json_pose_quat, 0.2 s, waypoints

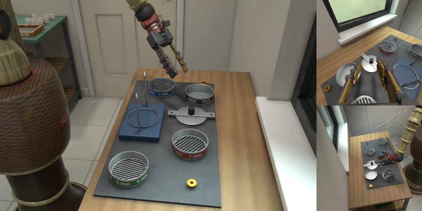R 629 203 182, 55 -54 -64, -68 -73 4, 50. Base. Camera 696 -813 709, -12 81 -57, 99 13 -3
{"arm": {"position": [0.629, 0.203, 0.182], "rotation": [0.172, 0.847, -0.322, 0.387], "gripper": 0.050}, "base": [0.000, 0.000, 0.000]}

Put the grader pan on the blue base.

{"arm": {"position": [0.660, 0.204, 0.137], "rotation": [0.155, 0.853, -0.329, 0.375], "gripper": 0.030}}
